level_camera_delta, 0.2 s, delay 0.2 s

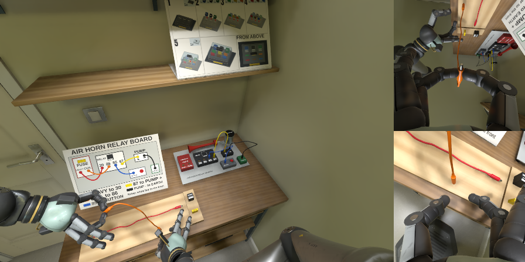R -116 725 219, -37 70 61, 67 -25 70, 31, tips 0 -26 145, 23 101 131, 0 23 147, -23 103 129. L -268 494 210, 69 68 24, -32 0 95, 4, tips 0 13 129, 23 -77 145, 0 -8 131, -23 -77 145. Base. Camera 792, 0 64 77, 100 0 0

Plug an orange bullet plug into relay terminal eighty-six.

R473513518500499514490t500504500i500502498m500496500r500499501 L500500500500500500496t500496497i500500500m500507496r500500500 B500500500
